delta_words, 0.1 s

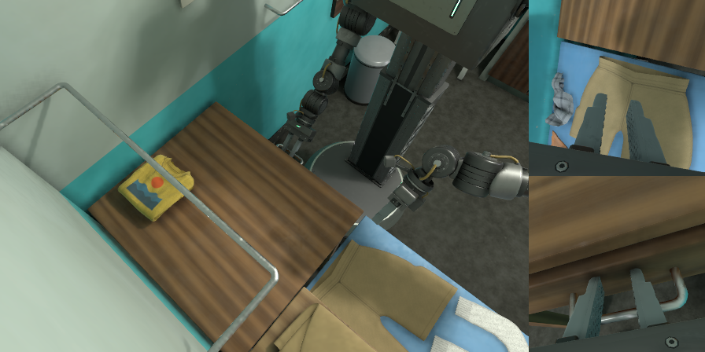R 66 1162 704, -46 65 -60, -73 10 67, 29. L 282 882 332, -54 76 -37, 52 64 56, 22. Base. Camera 1882, -2 89 46, 100 2 0

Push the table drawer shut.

R left 7 up 1 near 7 tipaway 0 close 1 L left 1 down 1 near 1 tipaway 0
